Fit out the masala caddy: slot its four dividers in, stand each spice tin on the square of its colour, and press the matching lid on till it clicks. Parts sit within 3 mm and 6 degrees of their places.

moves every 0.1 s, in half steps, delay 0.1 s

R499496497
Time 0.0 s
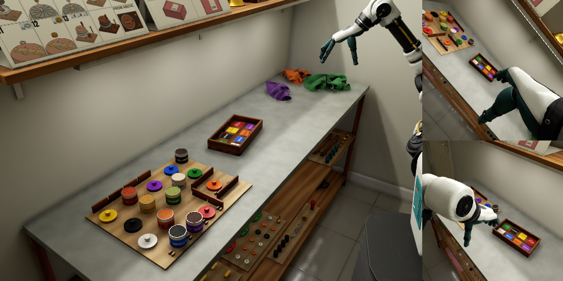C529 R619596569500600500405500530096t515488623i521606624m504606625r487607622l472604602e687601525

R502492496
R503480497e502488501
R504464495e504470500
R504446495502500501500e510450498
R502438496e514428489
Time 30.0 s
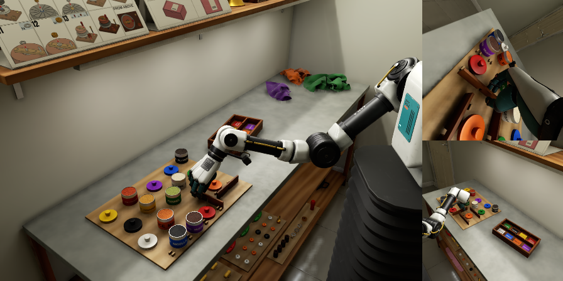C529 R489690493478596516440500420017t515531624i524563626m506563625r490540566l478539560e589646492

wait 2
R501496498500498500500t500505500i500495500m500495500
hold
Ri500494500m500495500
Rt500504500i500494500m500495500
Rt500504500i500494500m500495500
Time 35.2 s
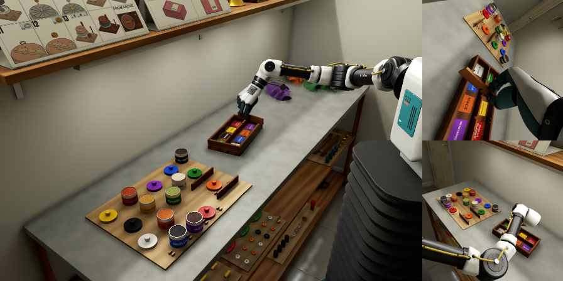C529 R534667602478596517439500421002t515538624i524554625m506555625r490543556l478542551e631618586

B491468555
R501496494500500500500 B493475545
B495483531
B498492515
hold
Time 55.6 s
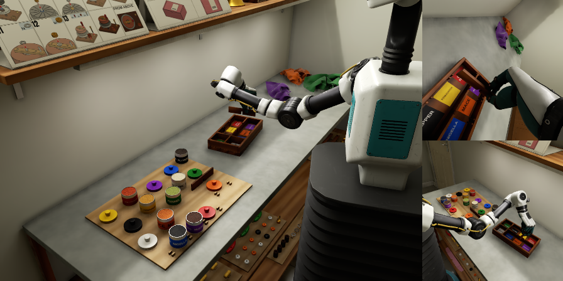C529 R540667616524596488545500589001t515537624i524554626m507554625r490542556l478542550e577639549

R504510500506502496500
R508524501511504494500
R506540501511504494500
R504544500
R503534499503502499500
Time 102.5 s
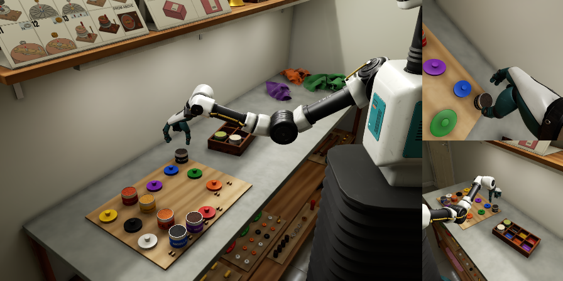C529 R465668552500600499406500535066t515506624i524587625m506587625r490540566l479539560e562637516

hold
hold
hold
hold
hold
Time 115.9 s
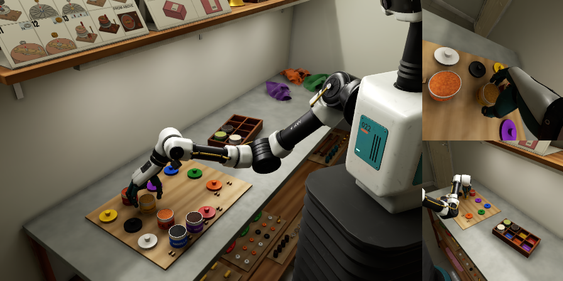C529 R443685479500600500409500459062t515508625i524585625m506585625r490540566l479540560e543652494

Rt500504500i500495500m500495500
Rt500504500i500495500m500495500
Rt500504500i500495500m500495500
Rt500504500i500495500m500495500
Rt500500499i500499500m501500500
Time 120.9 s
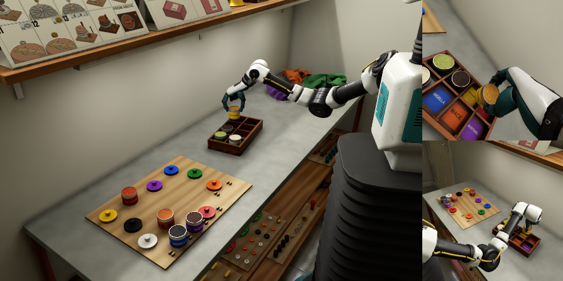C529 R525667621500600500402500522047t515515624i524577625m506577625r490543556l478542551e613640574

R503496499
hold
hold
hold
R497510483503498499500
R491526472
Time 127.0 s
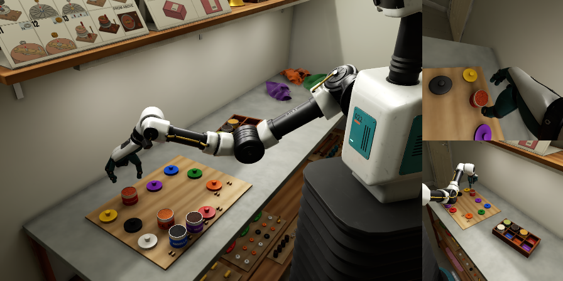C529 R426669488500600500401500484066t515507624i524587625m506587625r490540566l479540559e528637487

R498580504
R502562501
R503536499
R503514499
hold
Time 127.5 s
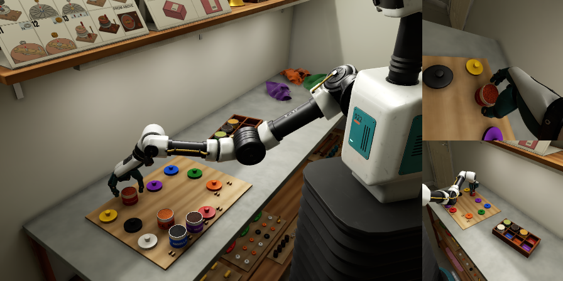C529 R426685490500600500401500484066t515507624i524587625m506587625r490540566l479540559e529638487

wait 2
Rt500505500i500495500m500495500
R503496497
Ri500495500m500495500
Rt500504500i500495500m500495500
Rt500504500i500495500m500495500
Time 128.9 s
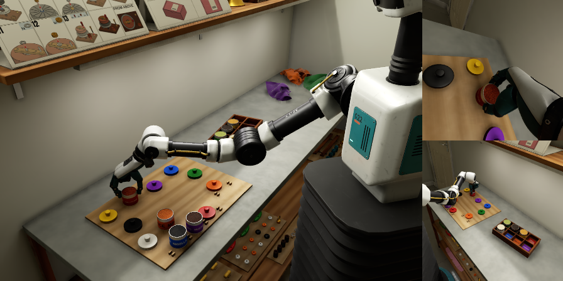C529 R426685489500600500401500484048t515515624i524578626m506578625r490540565l479540558e529638486

R507430499r500500497l501501498
R517406497l501501498
R532408497t501515498r500500497l500501498
R546434496
R545466498r500501497l500500498
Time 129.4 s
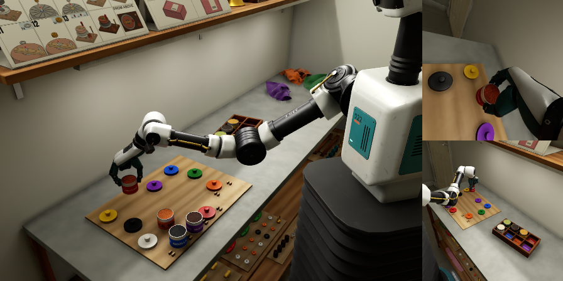C529 R428670489499600500401500484047t515515624i524577626m506577625r490540561l479541555e530639488

R529486500
Rr500501498l500501498
hold
Rr499501498l500501498
hold
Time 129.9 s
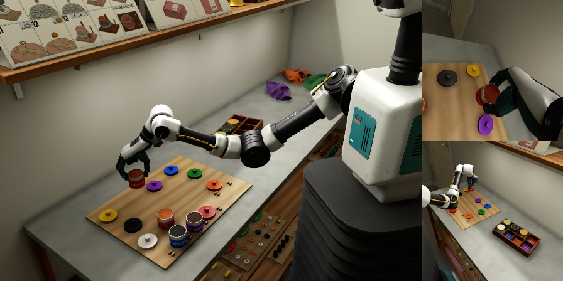C529 R434667489500600500401500484047t515515624i524577626m506577625r491541557l478542552e533643490

B498497495
B495491486
B492484474
B488478464
B484472455
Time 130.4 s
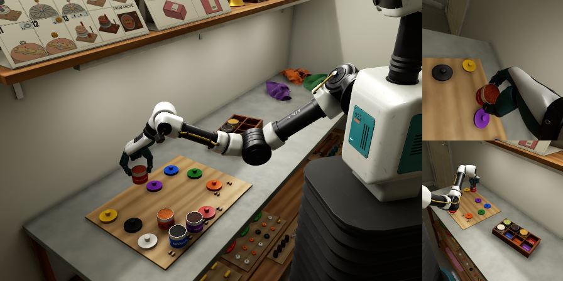C529 R437666499500600501401500488047t515515624i524577626m506577625r490542556l478542551e536643496

B481467447
B479464441
B477462436
B476460433
B475459430
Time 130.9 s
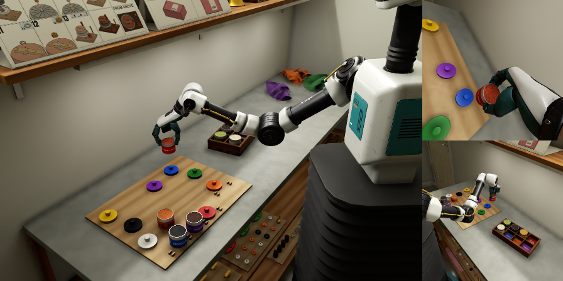C529 R458667550500600500400500507047t515515624i524577626m506577625r490542556l478542551e555643528

B476459432
B477460434
B477462436
B479465442
B482470450
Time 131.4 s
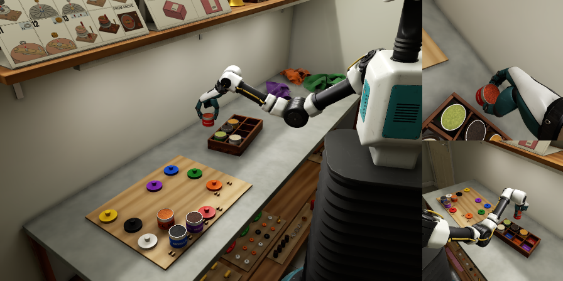C529 R499667606500600500405500531047t515515624i524577626m506577625r490542556l478542551e587643561

B486475458
B489480467
B493486477
B496493489
hold
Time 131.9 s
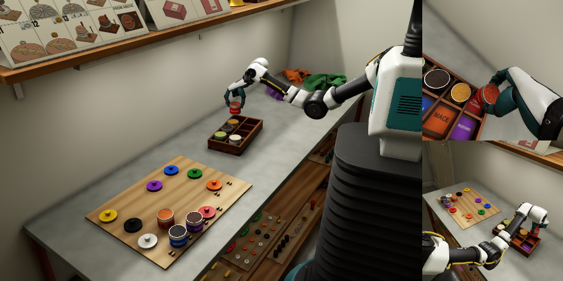C529 R528667633500600500410500544047t515515624i524577626m506577625r490542556l478542551e609643576

hold
hold
hold
hold
hold
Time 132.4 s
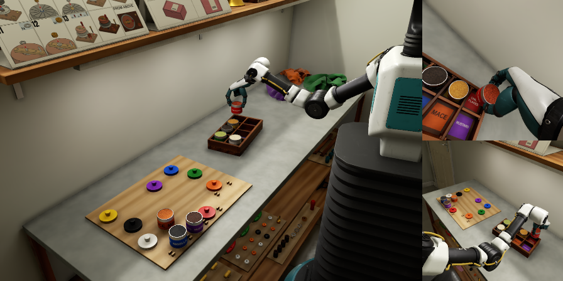C529 R529667634500600500411500545047t515515624i524577626m506577625r490542556l478542551e610643576

hold
hold
hold
R501496498
hold
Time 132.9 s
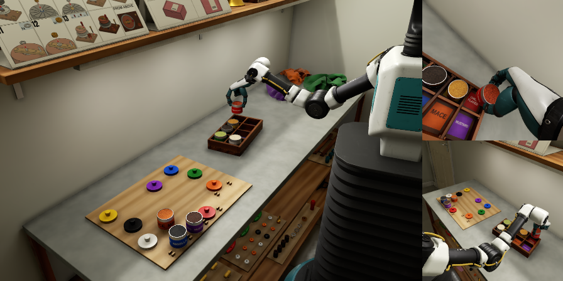C529 R529667634500600500411500545047t515515624i524577626m506577625r490542556l478542551e610643577

hold
hold
R507514490
R511534485
R514560484498502499500
R509568489
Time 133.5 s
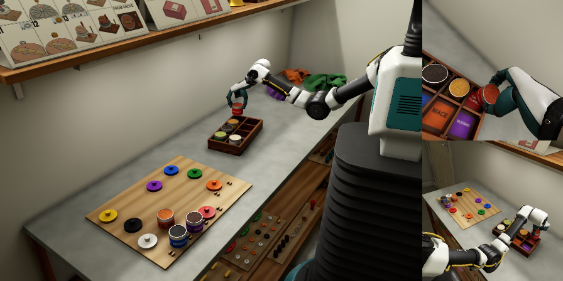C529 R530670633500600500411500545047t515515624i524577626m506577625r490542556l478542551e611645576

R505560494
R502540496
R501516498
hold
hold
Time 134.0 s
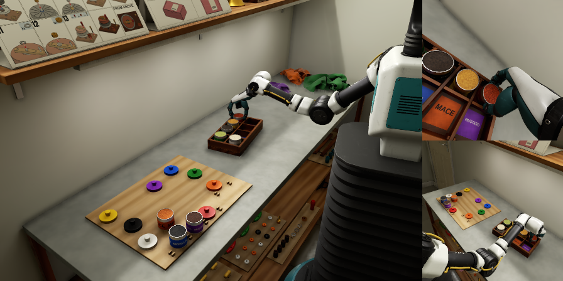C529 R531682632500600499411501546047t515515624i524577626m506577625r490542556l478542551e614648574

hold
Rt501512499i500494499m500495499r500501500
Rt500504500i500498500m500498500
Rt500499500i500501500m500501500r500499500
Rt500497500i500503500m500503500r500499500
R501496498t500495500i500506500m500505500
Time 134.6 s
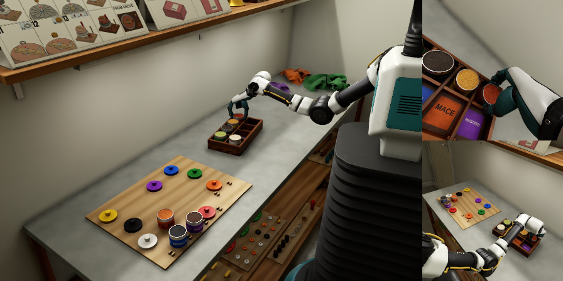C529 R531682632500600499411501546049t515513625i524577626m506578625r490542556l478542551e614648574

Rt500492500i499511500m500509500r500499502l500498504
Rt500494500i499513500r500499506l500499503
Rt500497500i500514500m501507500r500499505l501498506
Ri500503500l501499503
R502496496t500501500i500498500r500501504l500500502
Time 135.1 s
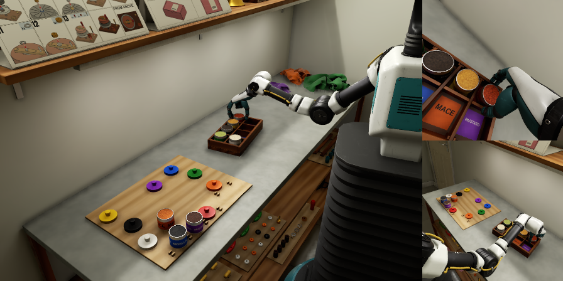C529 R531682632500600499411501545067t515506625i523590626m506586625r490540561l478540554e614648574

Ri500496500l500500502
Rr500501503
R501492498r500500502
R501476498l500500502
R502454496r500499501
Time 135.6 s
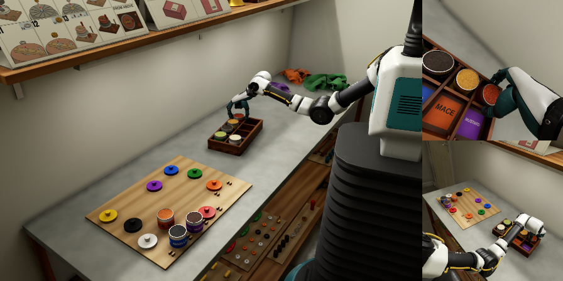C529 R531682632500600499411501546066t515507624i523587625m507588625r490541565l478540558e614648574

R510430487500496500500m500499500
R522418475500492500500
R542432455502484501500
R556460440500478500500
R556484440500478500500
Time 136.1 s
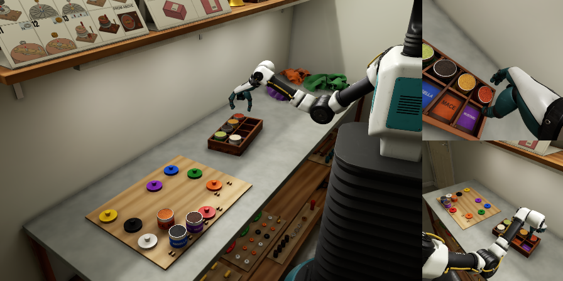C529 R535668629500600500409500541066t515507625i523587625m507587625r490540566l478540560e616649575

R544492452500482500500
R524498471
R511498485
R502498495
hold
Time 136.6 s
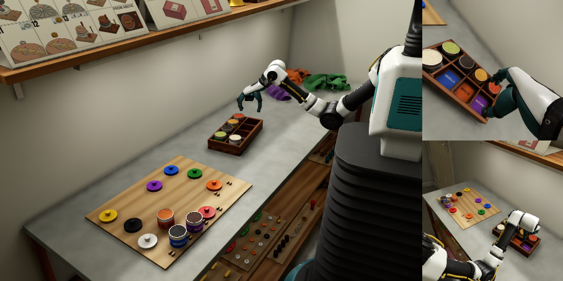C529 R544667619500600500405499530066t515507625i523587625m507587625r490540566l478540560e626655574

hold
B501502503
B502507511
B504515523
B506523537
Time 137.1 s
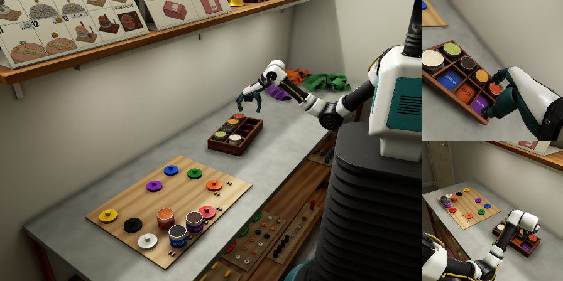C529 R542667618500600500404500529066t515507625i523587625m507587625r490540566l478540560e624655573

B509531548
B510538558
B511543567
B511547574
B512550578
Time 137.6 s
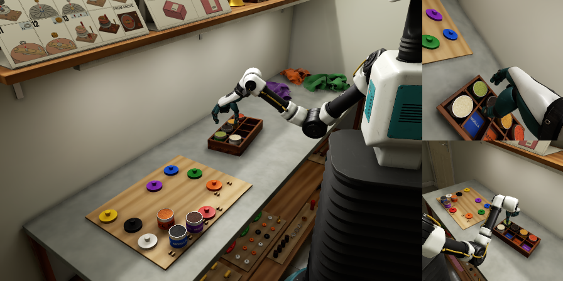C529 R510667583500600500401500511066t515507625i523587625m507587625r490540566l478540560e599655554

B512551580
R504496500 B512552582
B512550578
B512547574
B511543568
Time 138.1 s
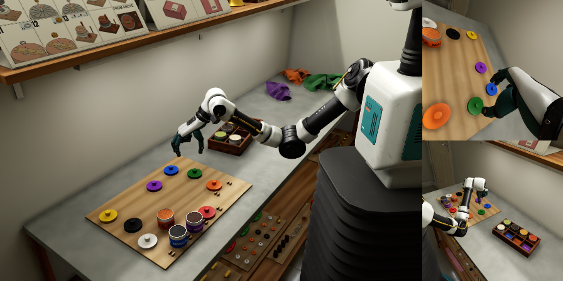C529 R475667519500600500401500483066t515507625i523587625m507587625r490540566l478540560e569655517

B509538560
B508532550
B507525540
B505517528
B502509514
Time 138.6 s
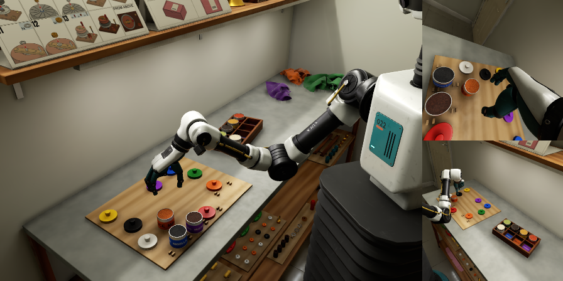C529 R462666468500600500407500463066t515507625i523587625m507587625r490540566l478540560e554655486

hold
hold
hold
hold
hold
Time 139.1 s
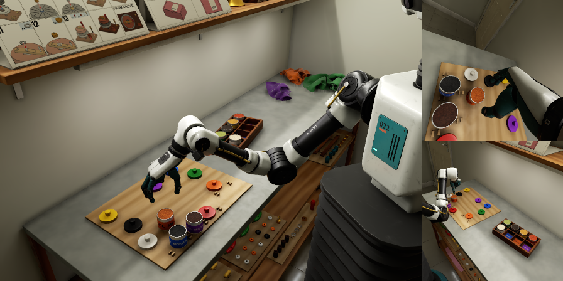C529 R461667463500600500408500461066t515507625i523587625m507587625r490540566l478540560e553655482

hold
hold
hold
hold
hold
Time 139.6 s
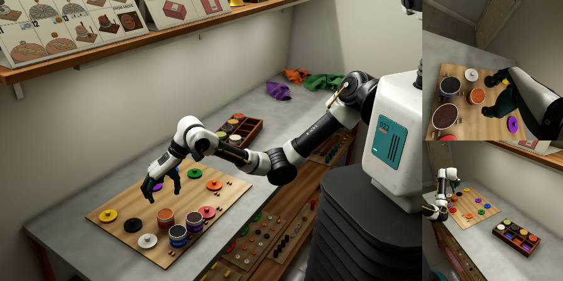C529 R461667462500600500408500461066t515507625i523587625m507587625r490540566l478540560e553655481

hold
hold
R502524490500498500500
R500554485
R502580486500496500500
R501582492
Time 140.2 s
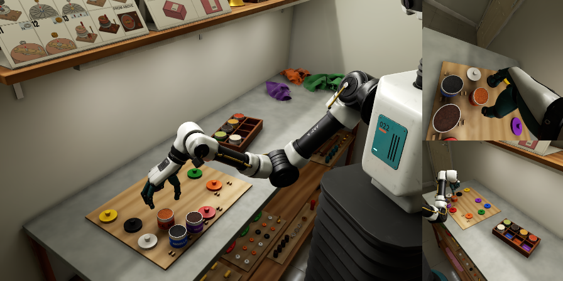C529 R461673461500600500408500460066t515507625i523587625m507587625r490540566l478540560e554656480

R503564497
R503540497
R503514499
hold
hold
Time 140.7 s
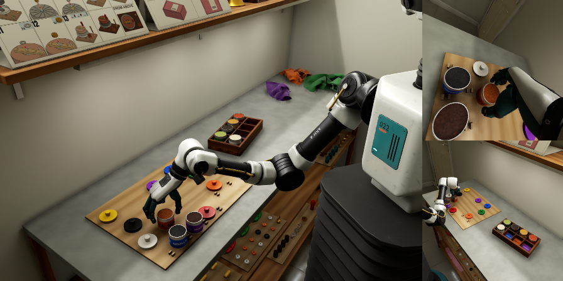C529 R461685460500600500409500459066t515507625i523587625m507587625r490540566l478540560e558659479

hold
Rt500504500i500495500m500495500
R502496496
Rt500504500m500495500
Rt500504500i500495500m500495500
Rt500504500i500495500m500495500
Rt500504500i500495500m500495500
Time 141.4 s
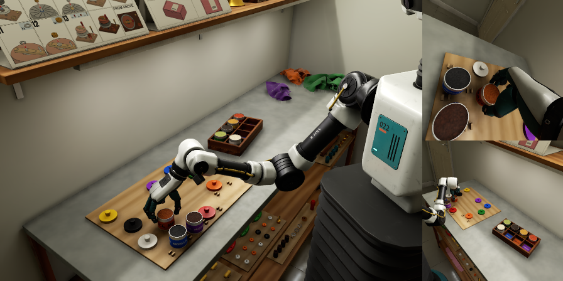C529 R461685460500600500409500459055t515511625i523582626m507581625r490540566l478540560e558659479

Rt500504500i500495500m500495500
Rt500499500i500498500m500501500
Rt500505500i500498500m500498500
Rt501512499i500496499m500496499r500500497l501500498
Rt501516498i500494499m499493498
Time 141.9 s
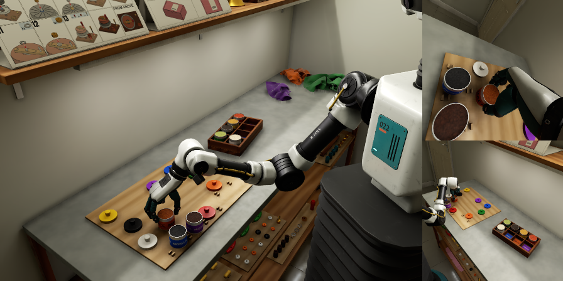C529 R461685460500600500409500459050t515513625i524577626m507578625r490540566l478540560e558659479

Rr500500497l501500497
R503482499t501515498i499492499m500492498r500500497
R503456499r500500497l501500498
R503422503500498500500r500500497l500500498
R505396509500496500500r500500497l500500498
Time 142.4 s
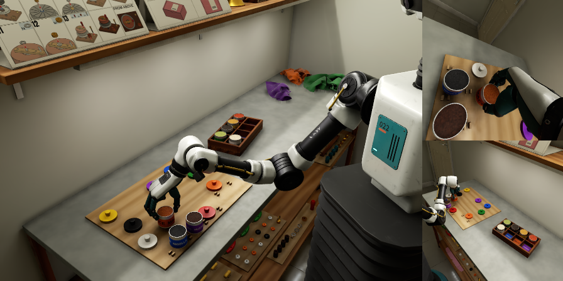C529 R461681460500600500409500459047t515515625i524577625m507577625r490540561l479540556e558658479

R511406529500486500500
R518440557500472500500i499492499r500501497l500501498
R526480578501462498500
R529494587501458498500
R529496587500456500500r499501499l500501498
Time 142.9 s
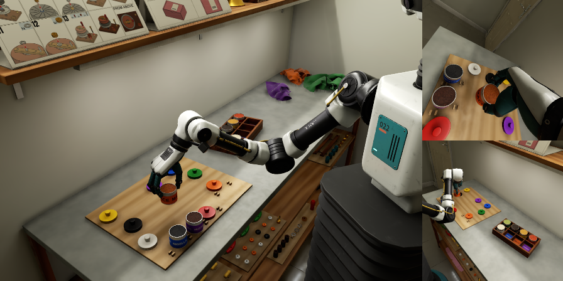C529 R464667471500600500418500443047t515515625i524577625m507577625r490541557l478541553e554652494

R528494585500456500500
R527494576500460500500
R524494564498468499500r500502499
R518496543498478499500
R510496522
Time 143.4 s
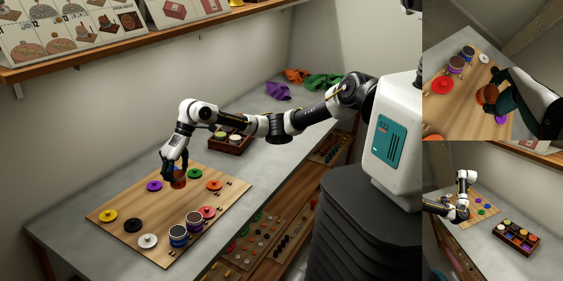C529 R470667490500600500440500420047t515515625i524577625m507577625r490542556l478542551e558641519

hold
hold
hold
B499499498
B498494492
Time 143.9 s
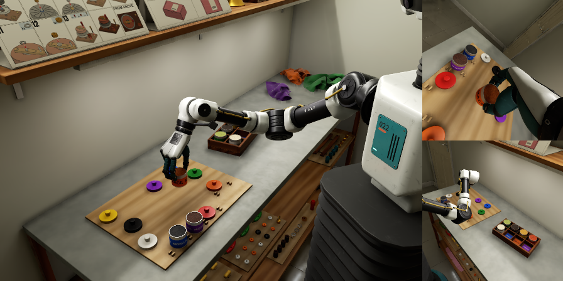C529 R470667491500600500442500418047t515515625i524577625m507577625r490543556l478542551e559638522

B495488482
B492481472
B489475464
B486470457
B484466450
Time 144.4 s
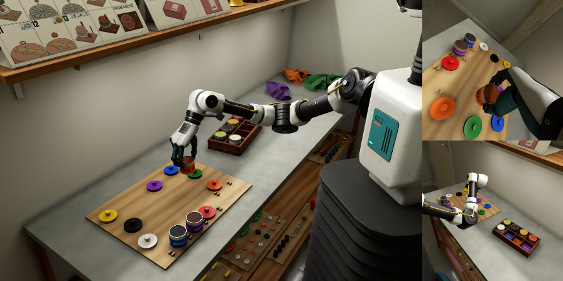C529 R477667514500600500435500424047t515515625i524577625m507577625r490543556l478542551e567638534

B482463445
B482461442
B480460439
B481460440
B481461442
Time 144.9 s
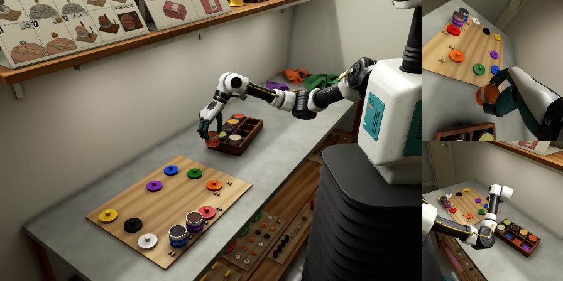C529 R502667563500600500421500439047t515515625i524577625m507577625r490543556l478542551e592638564

B483464445
B484467449
B486471456
B489475464
B492481472
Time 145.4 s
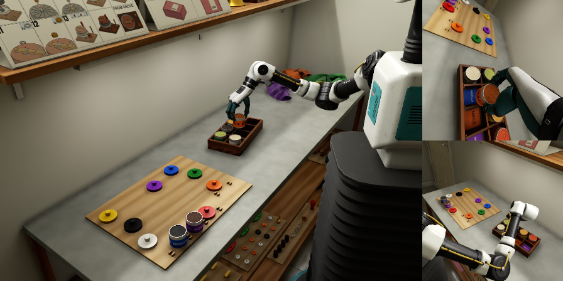C529 R532667601500600500411500454047t515515625i524577625m507577625r490543556l478542551e622638586

B495487482
B497494492
hold
hold
hold
